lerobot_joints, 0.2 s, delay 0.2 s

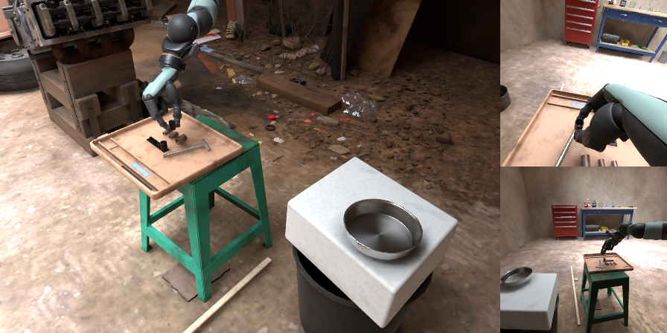R joints -42 -26 117 22 -50 40, 281 189 487, 3 43 -90, 98 -18 -5, 4, tips 15 31 124, 21 57 125, 5 44 66, -12 42 59, -27 39 53. Torso joints 14. Base. Camera 741 945 996, -56 -58 -59, -72 70 0
{"j1.pos": -42.2, "j2.pos": -25.7, "j3.pos": 116.9, "j4.pos": 21.7, "j5.pos": -49.9, "j6.pos": 39.7, "grip.pos": 4, "thumb_x.pos": 14.8, "thumb_y.pos": 31.5, "thumb_z.pos": 124.2, "index_x.pos": 21.3, "index_y.pos": 57.1, "index_z.pos": 125.4, "middle_x.pos": 5.0, "middle_y.pos": 43.6, "middle_z.pos": 66.1, "ring_x.pos": -11.6, "ring_y.pos": 41.7, "ring_z.pos": 58.7, "little_x.pos": -27.4, "little_y.pos": 38.7, "little_z.pos": 53.5, "t1.pos": 13.6, "forward.pos": 0.0, "left.pos": 0.0, "turn_left.pos": 0.0}

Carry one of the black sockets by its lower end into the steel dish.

{"j1.pos": -61.9, "j2.pos": -17.4, "j3.pos": 111.6, "j4.pos": 36.2, "j5.pos": -53.7, "j6.pos": 39.5, "grip.pos": 0, "thumb_x.pos": 16.4, "thumb_y.pos": 37.4, "thumb_z.pos": 122.9, "index_x.pos": 20.3, "index_y.pos": 51.7, "index_z.pos": 123.5, "middle_x.pos": 5.0, "middle_y.pos": 43.6, "middle_z.pos": 67.1, "ring_x.pos": -11.5, "ring_y.pos": 41.6, "ring_z.pos": 58.3, "little_x.pos": -27.1, "little_y.pos": 38.8, "little_z.pos": 53.4, "t1.pos": 13.6, "forward.pos": 0.0, "left.pos": -0.2, "turn_left.pos": 0.0}
